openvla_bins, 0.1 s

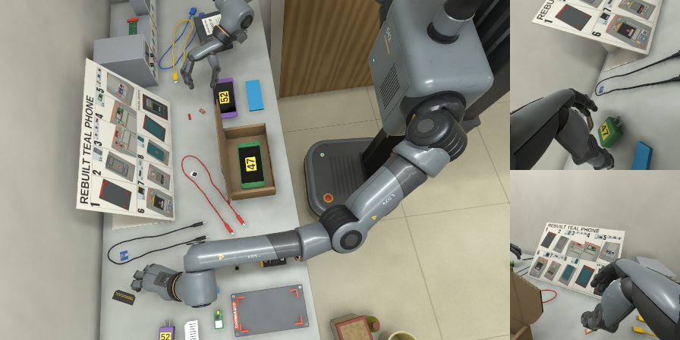R -161 -263 952, -9 82 57, -97 5 -24, 48, tips 17 15 123, 26 79 125, 6 79 125, -16 80 121. L -254 311 849, -24 57 79, 91 42 -3, 80, tips 17 2 124, 28 -94 125, 6 -95 125, -17 -95 121. Base. Camera 1792, -4 -34 -94

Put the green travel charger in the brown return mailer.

128 128 128 128 128 128 127 128 128 128 128 128 128 128 128 128 128 128 128 128 128 128 128 128 128 156 128 125 128 128 131 128 128 131 128 128 131 128 128 128 128
